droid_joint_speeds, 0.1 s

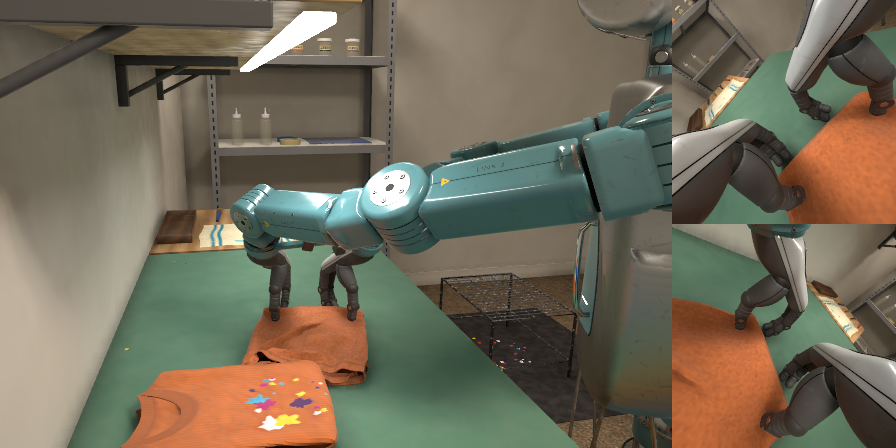R joints 84 -2 -93 70 46 -89 104, 555 30 18, -9 5 -99, 88 -47 -11, 49, tips 15 15 125, 21 78 125, 4 79 125. L joints 80 1 -49 23 71 -67 -57, 658 83 18, -4 11 -99, -38 92 12, 41, tips 15 -19 124, 21 -74 126, 4 -75 125. Torso joints 255. Base. Camera 147 879 414, 43 -87 -24, -90 -44 0

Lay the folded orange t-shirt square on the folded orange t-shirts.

[-0.01, -0.02, 0.00, 0.02, -0.01, -0.03, 0.02, 0.61, 0.005, 0.049, -0.005, 0.000, -0.051, 0.000, 0.000, -0.056, 0.000, -0.05, 0.09, 0.00, 0.16, -0.01, -0.03, 0.05, 0.69, -0.005, -0.045, 0.005, 0.000, 0.055, 0.000, 0.000, 0.055, 0.000, 0.000, 0.000, 0.000, 0.00]
